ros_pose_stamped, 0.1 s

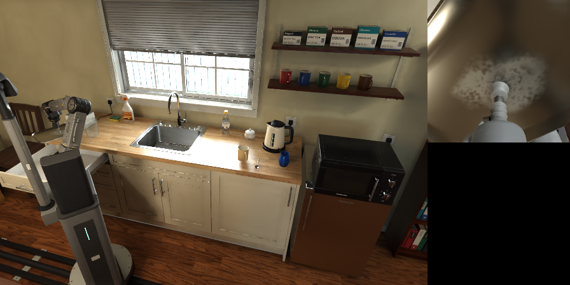R 462 0 415, 8 0 -100, -21 -98 -2, 0. Base. Camera -1494 -84 1288, 74 -44 -51, -51 -86 -1
pose: {position: {x: 0.4618, y: -0.0004, z: 0.4154}, orientation: {x: -0.993, y: 0.107, z: -0.041, w: 0.007}}
gripper: {position: 0.0000}
base: {forward: 0.0000, left: 0.0000, turn_left: 0.000}

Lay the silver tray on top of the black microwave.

pose: {position: {x: 0.4604, y: -0.0008, z: 0.4184}, orientation: {x: -0.993, y: 0.107, z: -0.042, w: 0.007}}
base: {forward: -0.0273, left: -0.0255, turn_left: -0.030}
